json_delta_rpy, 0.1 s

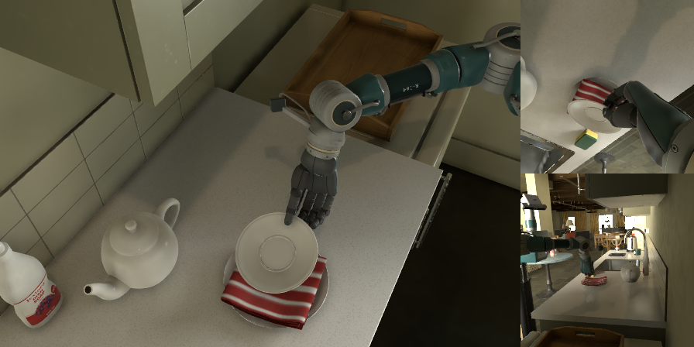R 510 -81 123, 0 90 -45, 0 -45 -90, 0, tips 16 53 121, 21 66 125, 4 66 124, -13 64 121, -27 67 109. Camera 296 398 869, 32 -56 -76, -87 -49 -1

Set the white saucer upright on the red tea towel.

{"arm": {"position": {"x": -1.1, "y": 1.3, "z": -7.1}}}
